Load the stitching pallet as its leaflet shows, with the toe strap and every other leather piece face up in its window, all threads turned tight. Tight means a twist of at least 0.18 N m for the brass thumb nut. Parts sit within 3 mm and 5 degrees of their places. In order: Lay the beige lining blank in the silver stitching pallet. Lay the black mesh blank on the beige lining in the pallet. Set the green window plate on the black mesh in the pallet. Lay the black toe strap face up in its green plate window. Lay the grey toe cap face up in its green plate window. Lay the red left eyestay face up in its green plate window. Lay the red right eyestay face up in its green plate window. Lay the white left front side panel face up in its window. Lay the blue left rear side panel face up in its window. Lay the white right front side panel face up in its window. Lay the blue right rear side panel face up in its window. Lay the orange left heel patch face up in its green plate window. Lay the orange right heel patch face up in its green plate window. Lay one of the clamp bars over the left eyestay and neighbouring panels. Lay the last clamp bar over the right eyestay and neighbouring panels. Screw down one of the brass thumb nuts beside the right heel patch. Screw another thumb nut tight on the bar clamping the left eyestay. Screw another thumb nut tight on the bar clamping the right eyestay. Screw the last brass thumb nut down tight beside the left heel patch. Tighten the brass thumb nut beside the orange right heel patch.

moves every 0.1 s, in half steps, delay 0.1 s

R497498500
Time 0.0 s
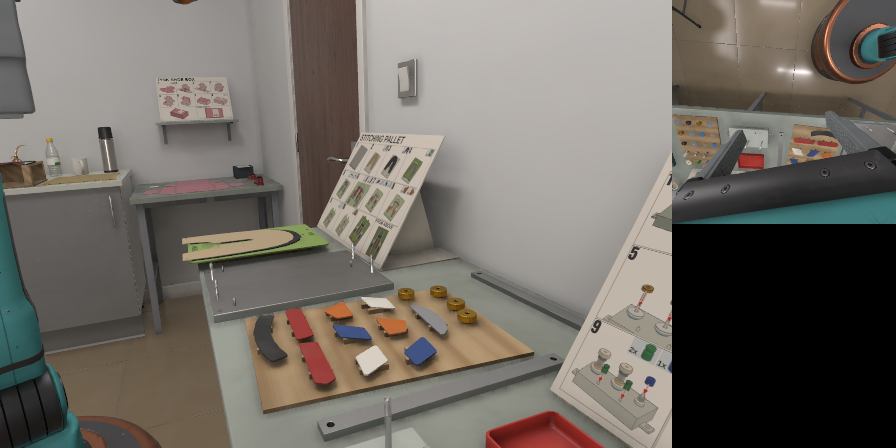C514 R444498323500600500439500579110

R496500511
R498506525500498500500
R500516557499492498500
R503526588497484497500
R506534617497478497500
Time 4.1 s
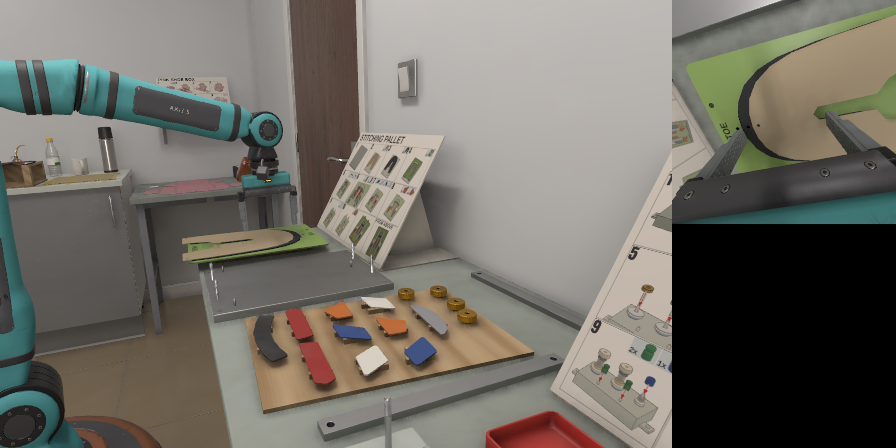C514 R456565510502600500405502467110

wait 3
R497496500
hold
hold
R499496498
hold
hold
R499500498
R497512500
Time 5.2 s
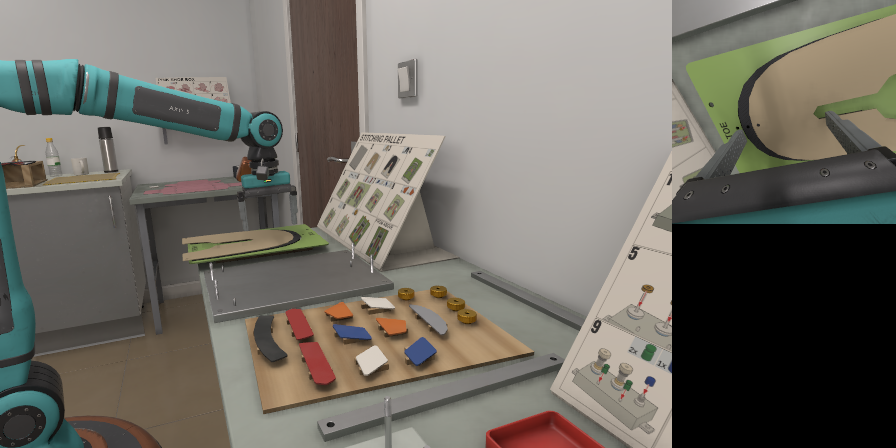C514 R456565510502600501405502467110

R498528501
R498534501
R498532501
R498524501
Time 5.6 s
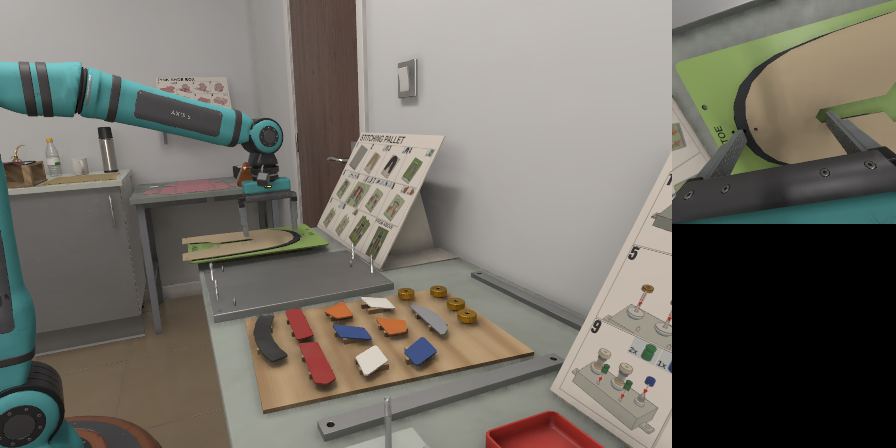C514 R456569510502600501405502467110

R497516500
hold
hold
hold
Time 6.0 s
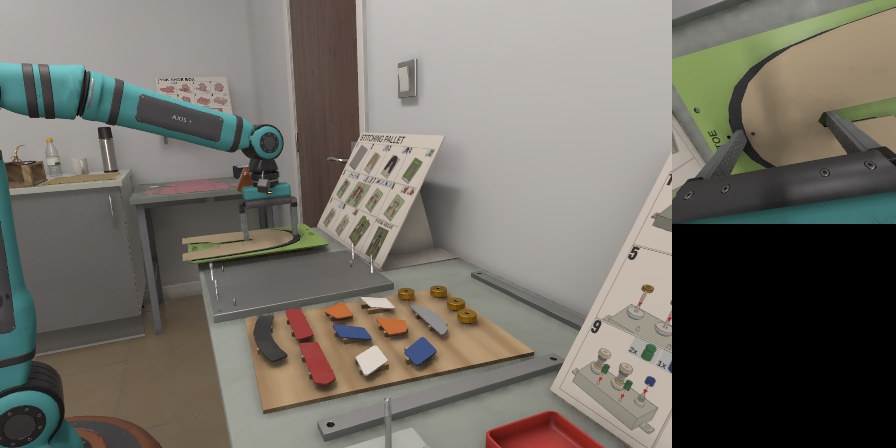C514 R456572511502600501405502467110

hold
R499498498500500500491
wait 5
R500494500
R500490500
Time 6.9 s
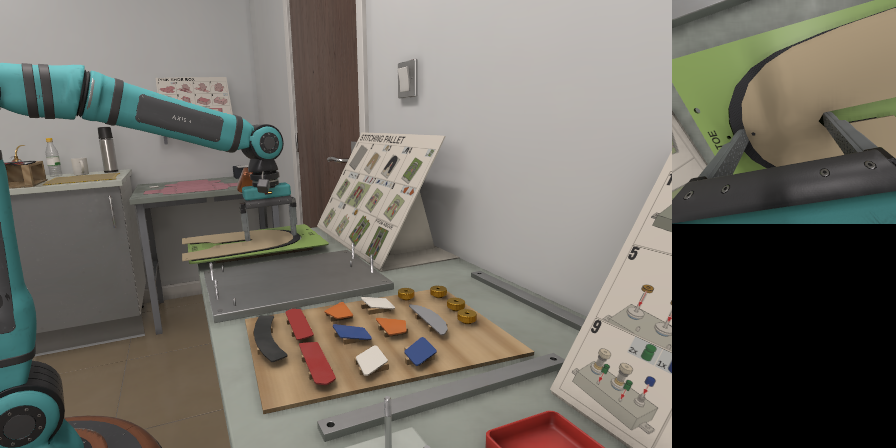C514 R456572510502600501405502467105

R499482498
R499472496
R510452481
R524436460
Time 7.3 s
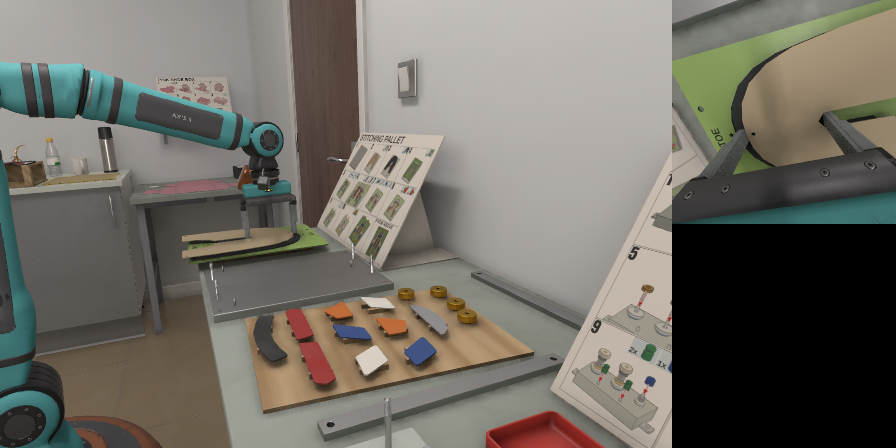C514 R456570510502600501405502467105

R544438433
R559454411
R568472397500498500500
R572484392
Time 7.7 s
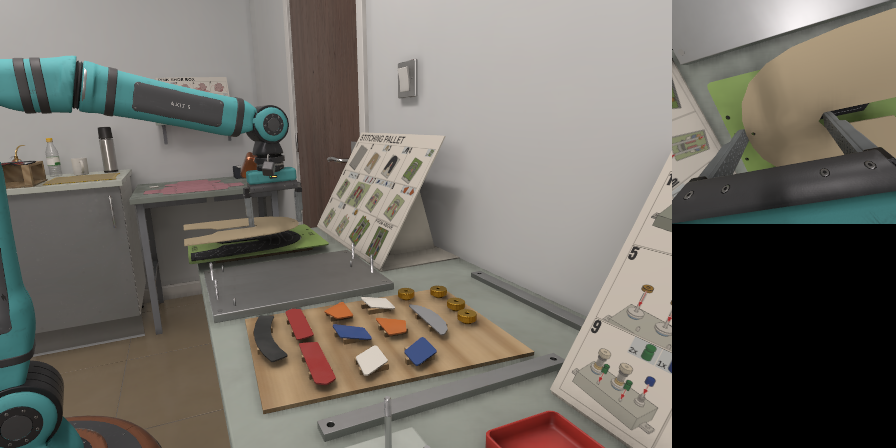C514 R462561502502600501406502467105

R572492389
R574496388
R574500388497500500500
R574502388
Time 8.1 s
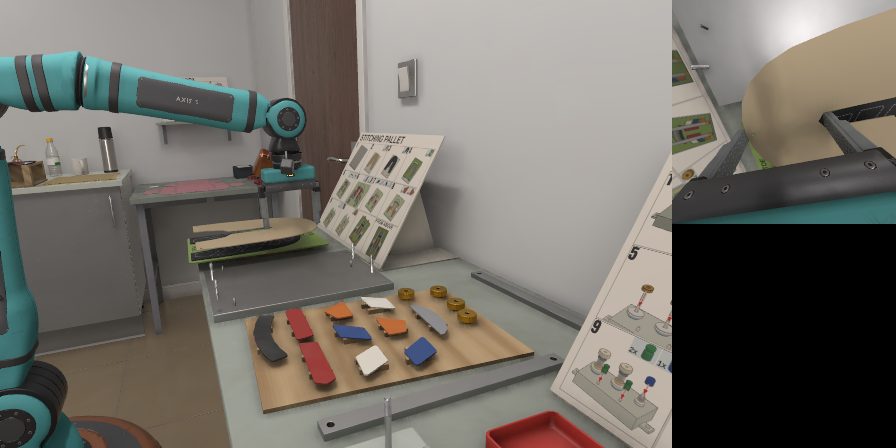C514 R474559484502600502406502466105

R574504388
R572510389
R567528399
R557544412499498498500
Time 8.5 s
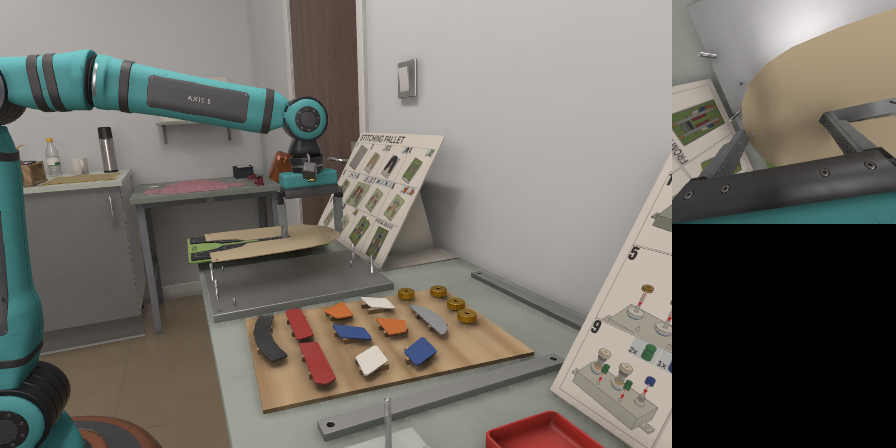C514 R486560466501600501406502466105

R539552440
R519550466
R505532488
hold
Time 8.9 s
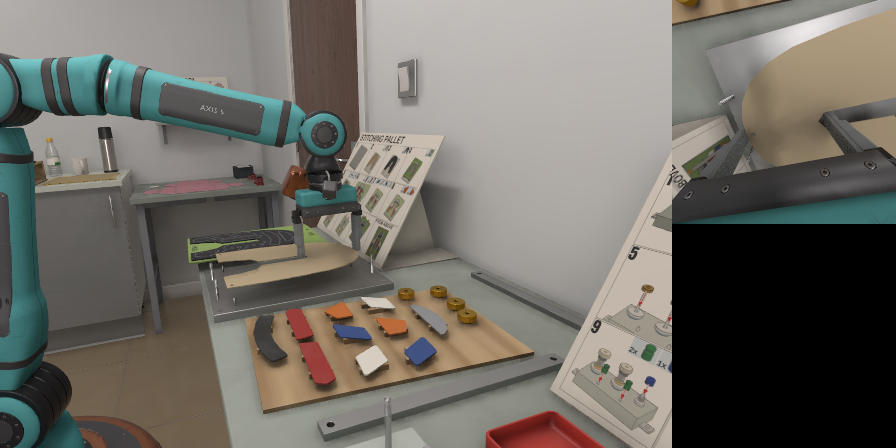C514 R494567455502600501406502465105

hold
R498500501
hold
hold
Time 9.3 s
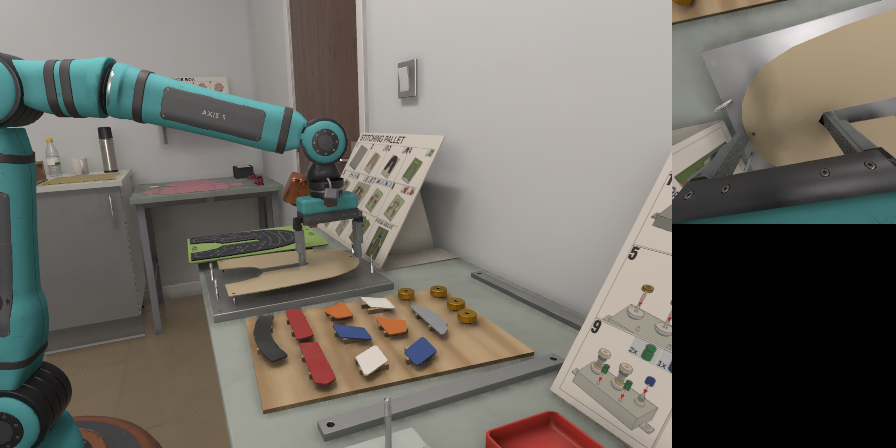C514 R494570454502600501406502465105

hold
hold
R496496501
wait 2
R497502503
R497508503
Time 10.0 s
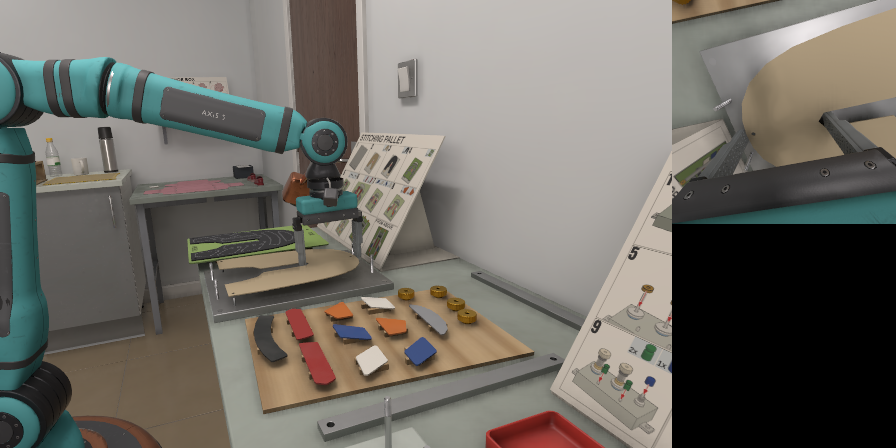C514 R494570454502600501406502465105

R497512503
R497512500
R497510500
R497510500
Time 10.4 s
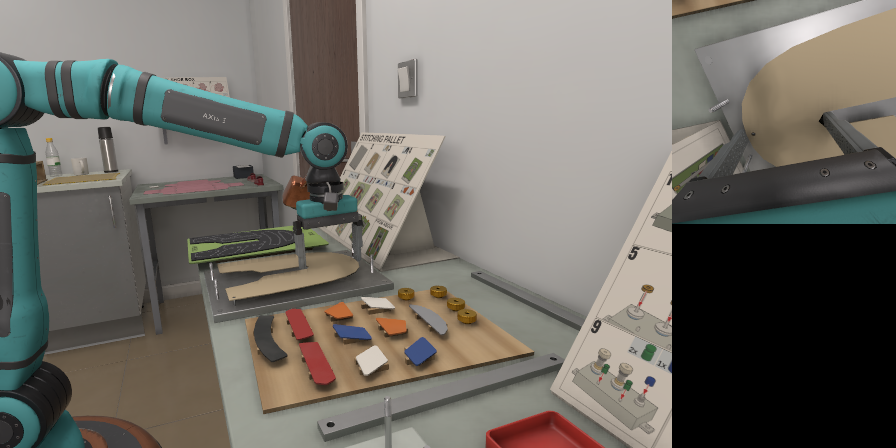C514 R494572455502600501406502465105

R497510500
R497510500
hold
hold
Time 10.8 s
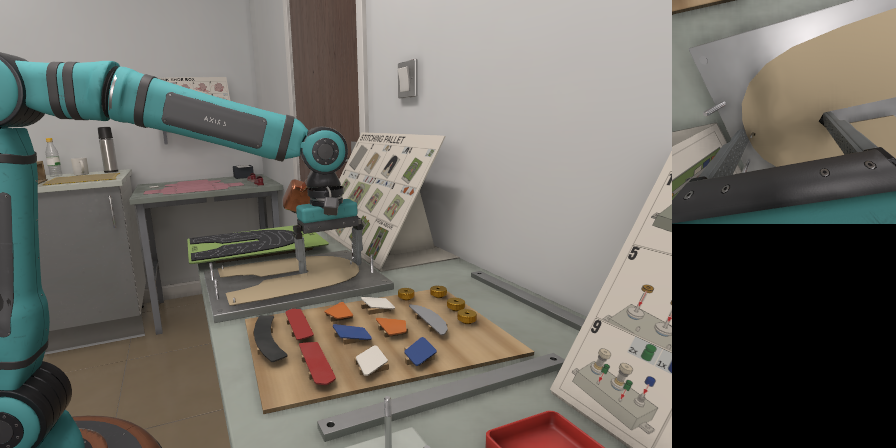C514 R494574455502600501406502465105

hold
hold
R498498501500500500510
hold
hold
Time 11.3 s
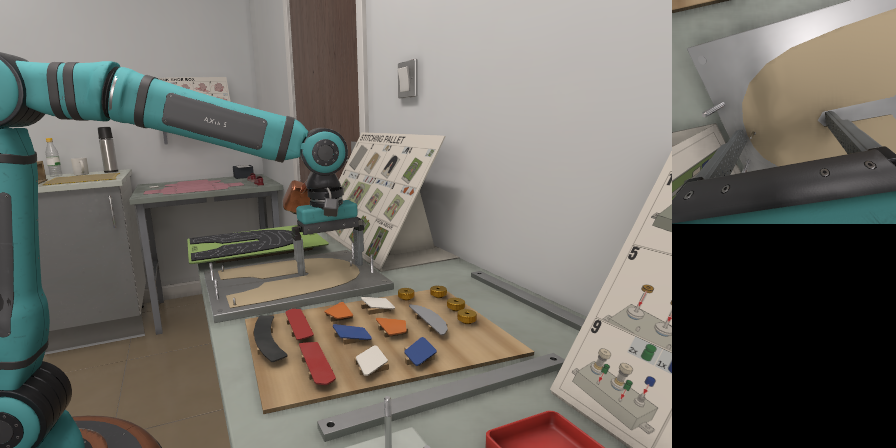C514 R494574455502600501406502465110

hold
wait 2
R496480501
R494462505
R482436525498502501500
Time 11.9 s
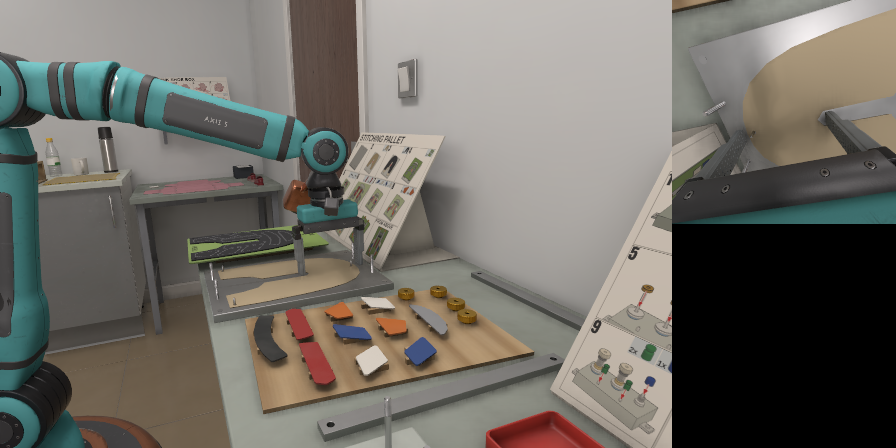C514 R494573455501600501406502465110

R468422549
R451426579
R438444600498500501500
R431464614
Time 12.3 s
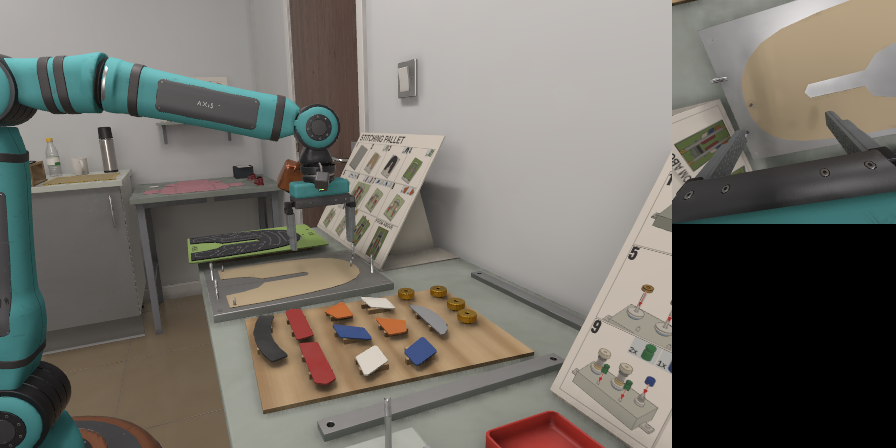C514 R489562463501600500406501466110

R428482621
R425492623501502502500
R424496625
R424500625
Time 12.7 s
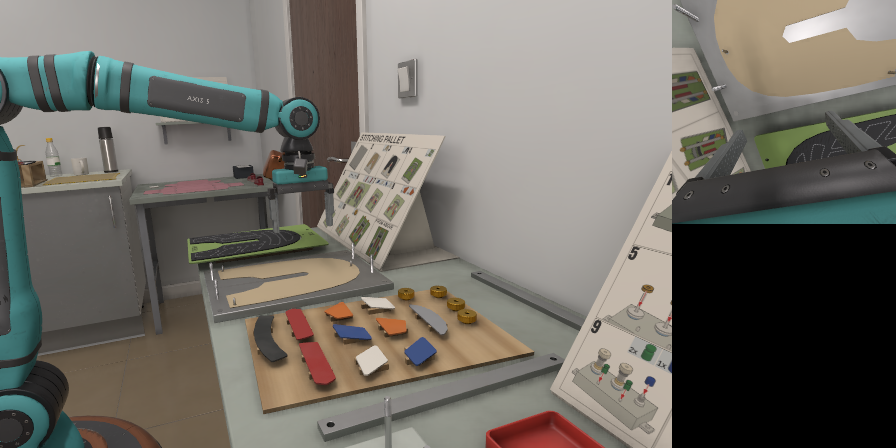C514 R478559483501600499406500467110

R424504625
R427510622
R431518614
R446526586
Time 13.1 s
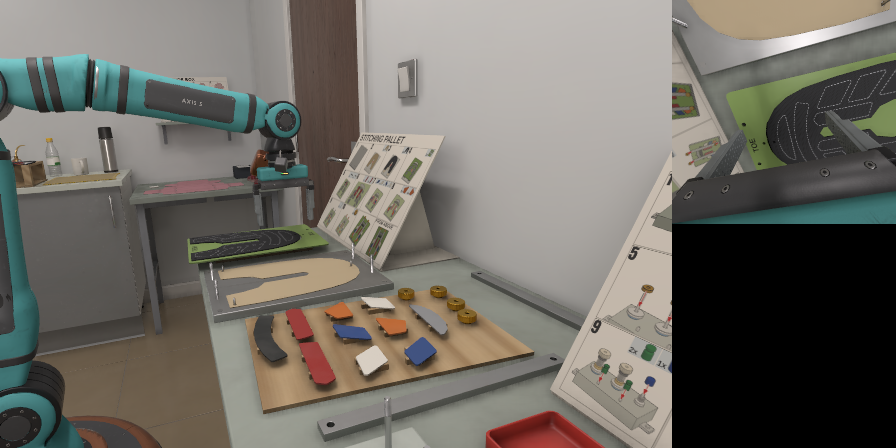C514 R466560503500600499406500467110

R465532555
R482524528
R492514512
hold
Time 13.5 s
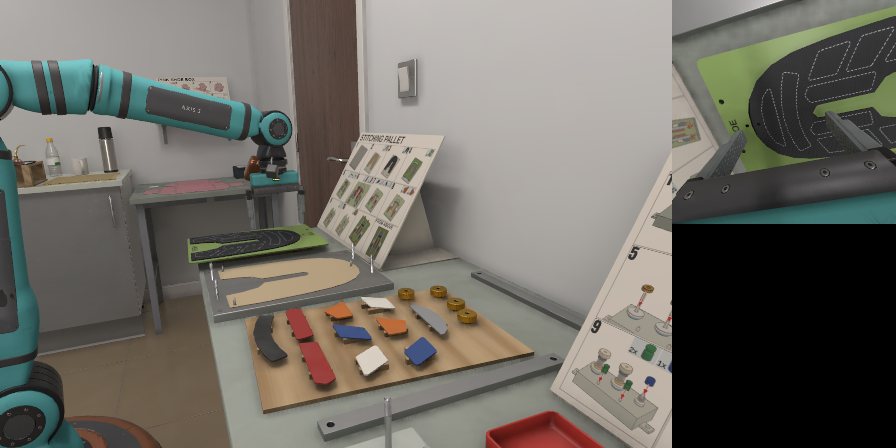C514 R460565512500600499406500467110

hold
hold
R499498498500502500500
hold
R499506498
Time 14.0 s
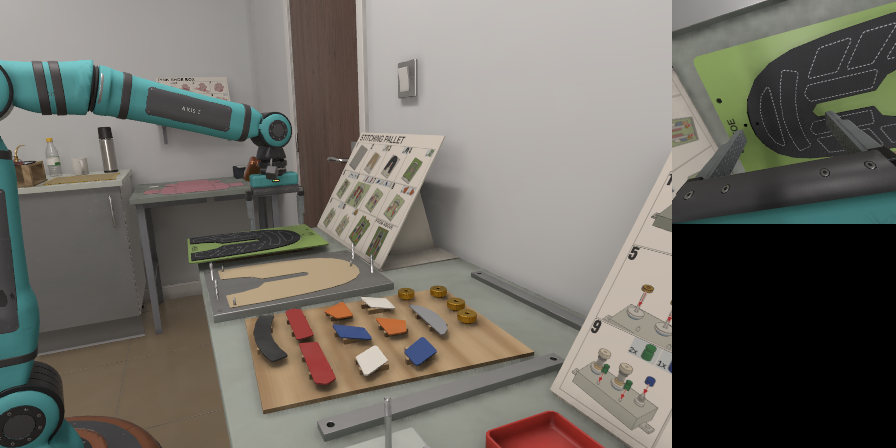C514 R460565512500600500405500467110

R500520497
R500532497
R500534497
R499528498
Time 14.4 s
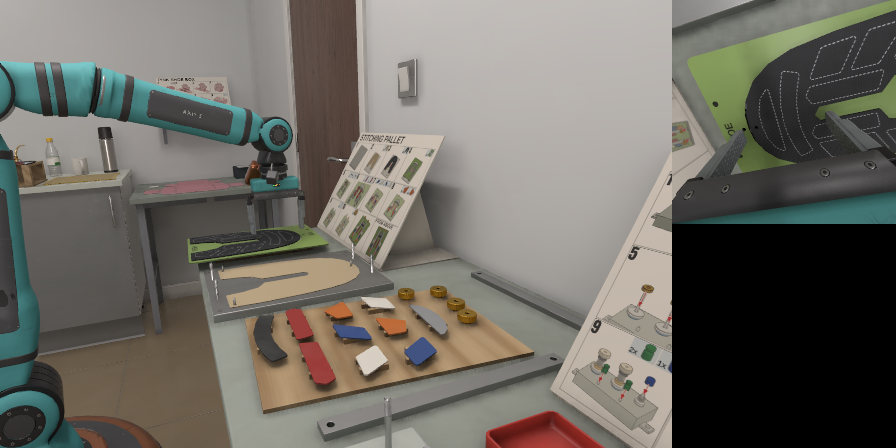C514 R460569512500600500405500468110

R499518498
R497510500
hold
hold
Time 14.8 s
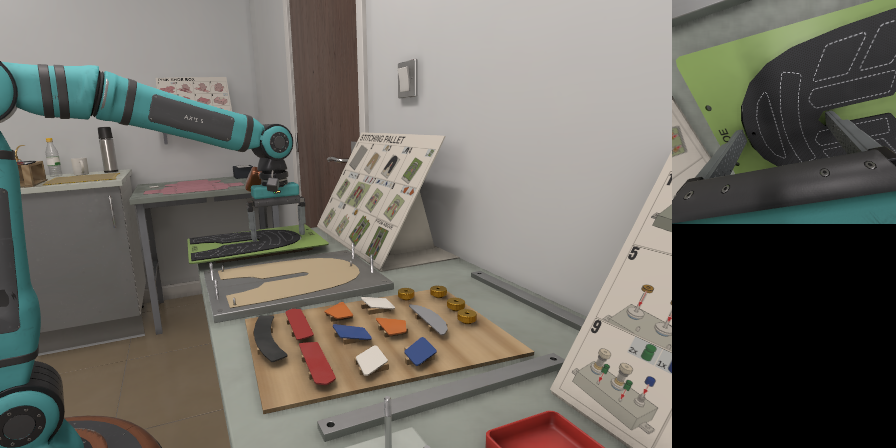C514 R460572512500600500405500468110

hold
R499498498
hold
R500500497
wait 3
R499498498500500500491
hold
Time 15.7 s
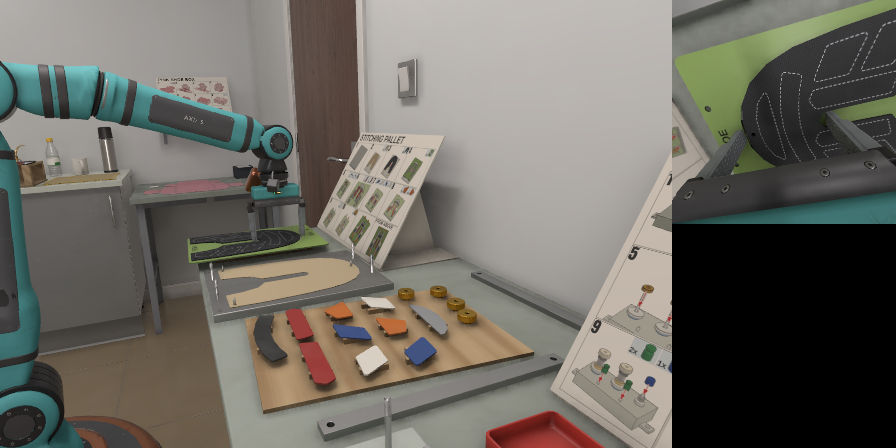C514 R460572512500600500405500468110

hold
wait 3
R499494498
R499488498
R499478498
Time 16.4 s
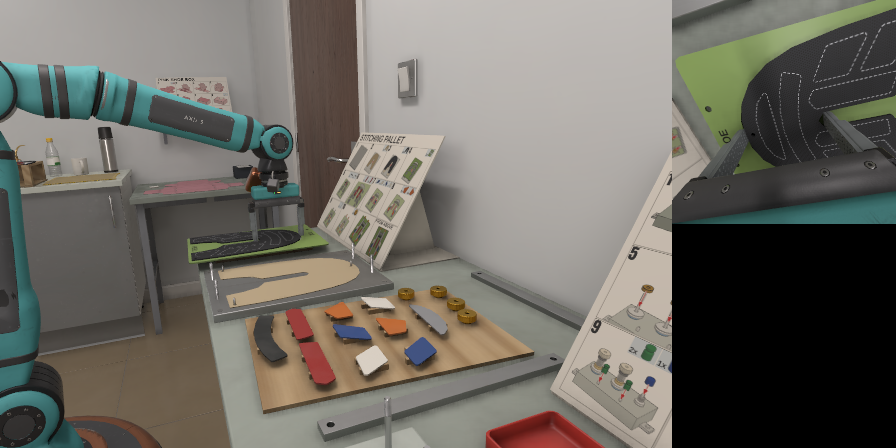C514 R460572512500600500405500468105

R501466494
R514448470
R531432441
R552438408
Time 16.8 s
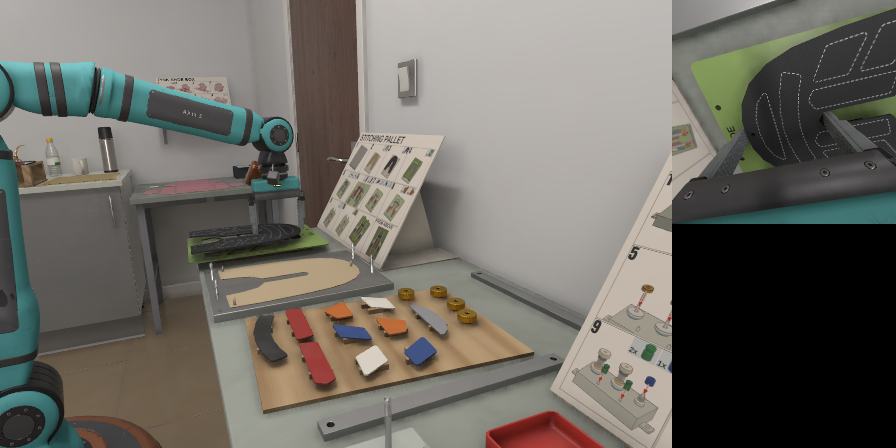C514 R462566510500600500405500468105

R564456388
R570476378
R572488374
R572494371499498498500
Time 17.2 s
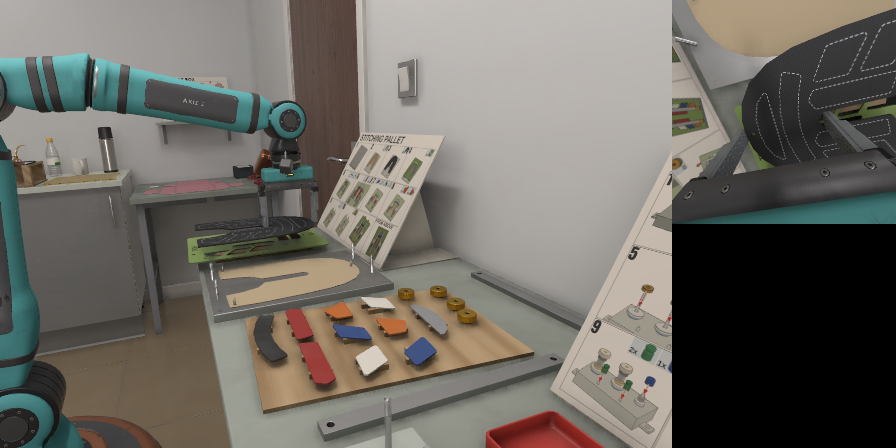C514 R472560492500600501405500468105

R574498369
R574502369
R572508371
R570522378
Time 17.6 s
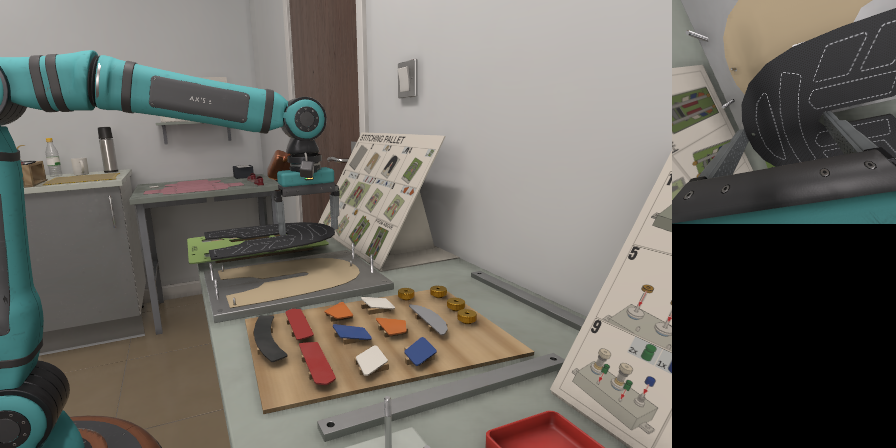C514 R484560471500600501406500467105

R562538390
R543550423497500500500
R521550459
R506536485
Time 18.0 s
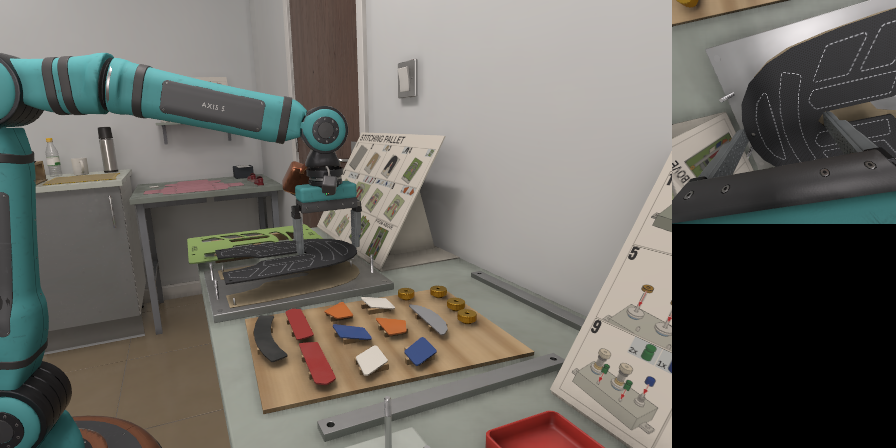C514 R494566455500600501406500467105

hold
hold
hold
hold
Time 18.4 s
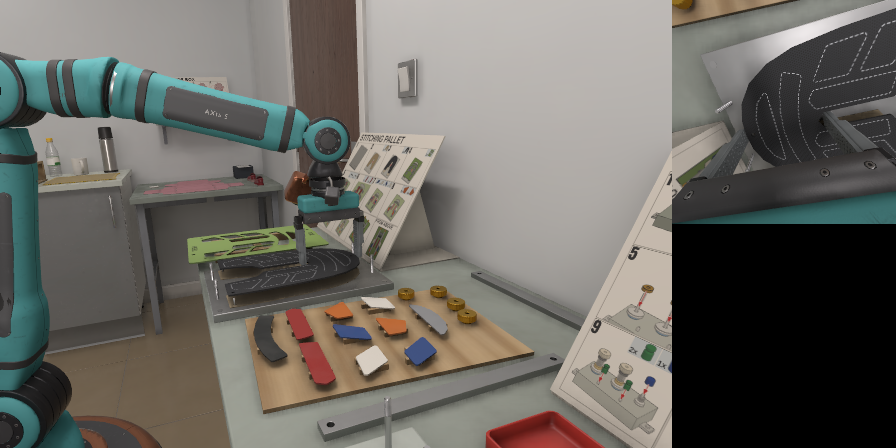C514 R494569454500600500406500467105

hold
hold
R497496503
hold
R497496503
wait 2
R497502503
R495508504500498500500
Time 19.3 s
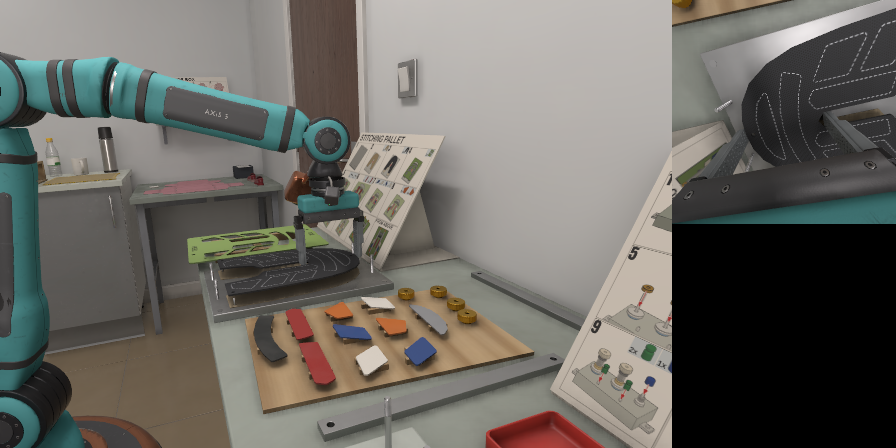C514 R494569454500600500406500467105

R495512504
R496514501
R497512500
R497512500
